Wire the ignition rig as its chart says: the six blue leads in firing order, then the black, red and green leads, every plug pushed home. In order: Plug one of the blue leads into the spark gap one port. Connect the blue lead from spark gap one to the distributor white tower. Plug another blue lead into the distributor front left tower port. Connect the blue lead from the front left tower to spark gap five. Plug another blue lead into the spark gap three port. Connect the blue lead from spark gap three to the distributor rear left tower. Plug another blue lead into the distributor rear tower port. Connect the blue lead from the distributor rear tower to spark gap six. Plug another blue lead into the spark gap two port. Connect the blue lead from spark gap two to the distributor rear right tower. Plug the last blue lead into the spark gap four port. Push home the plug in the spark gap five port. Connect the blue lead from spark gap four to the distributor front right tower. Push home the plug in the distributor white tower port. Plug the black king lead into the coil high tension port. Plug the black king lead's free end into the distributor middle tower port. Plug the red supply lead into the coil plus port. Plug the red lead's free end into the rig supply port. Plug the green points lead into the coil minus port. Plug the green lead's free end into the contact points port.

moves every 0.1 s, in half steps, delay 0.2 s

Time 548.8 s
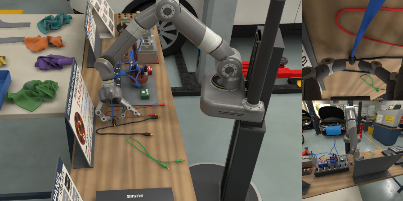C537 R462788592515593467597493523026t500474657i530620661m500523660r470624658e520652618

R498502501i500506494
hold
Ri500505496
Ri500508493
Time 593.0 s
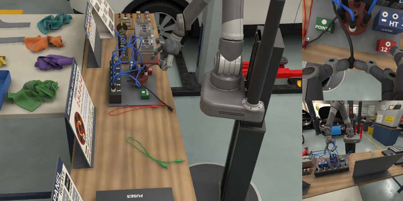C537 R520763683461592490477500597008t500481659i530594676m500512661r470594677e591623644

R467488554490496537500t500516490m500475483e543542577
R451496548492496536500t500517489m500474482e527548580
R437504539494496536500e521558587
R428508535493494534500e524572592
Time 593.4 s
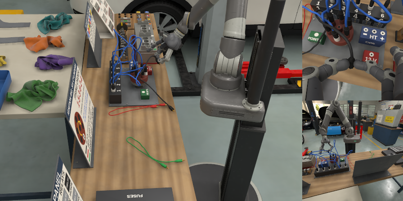C537 R514760695439577483474500596008t500481659i530594676m500512661r470595677e601630659

R426510531492494532500e526582591
R430510525494496527500e521580581
R437510515495500524500e516572565
R445512509495502518500e510562551
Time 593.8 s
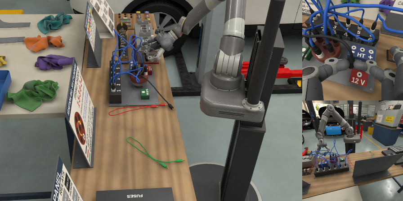C537 R498761702424560476469499595008t500481659i530594676m500512661r470595677e605645678

R454512505497504512500e506552539
R462510504497508508500e503536527
R469508503498510505500
R473506503501510502500
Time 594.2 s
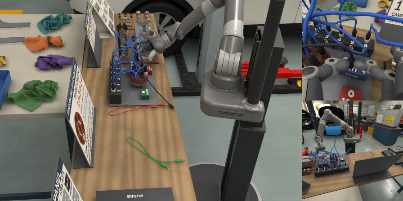C537 R486763704417550475470498595008t500481659i530594676m500512661r470595677e606658690

R478504505500510500500t500516490m500476484r500499500
R484502503500508500500
R490502502t500512493i500497501m500481488r500497501
R496502502500502500500t500509495m500487492r500497501
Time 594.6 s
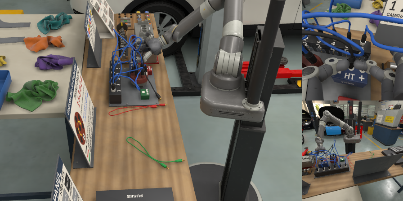C537 R481764705415549481477498597008t500481659i530594676m500512661r470594677e606662693

Ri500498501r500499500
Ri500501500r500501500
hold
hold
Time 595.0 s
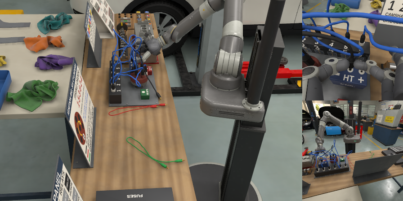C537 R480765706414549482478498598008t500481659i530592677m500512661r470591677e606663694

R497502499501496497500
R495504498503492492500
R493506499504490489500i500501499r500501499
R493506499503490492500m500486491
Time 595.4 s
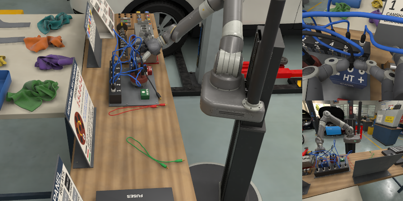C537 R480765706416550480476498597008t500481659i530594677m500512661r470593677e605663694

R497506499502492495500m500487492
R500504500
hold
hold
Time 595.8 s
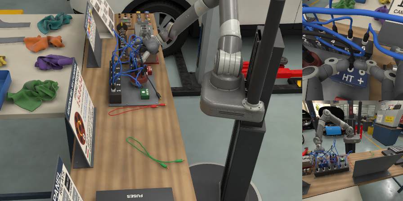C537 R479767705420555476470497595008t500481659i530594676m500512661r470594676e598659692

hold
R500504500
R500506500
R500508500
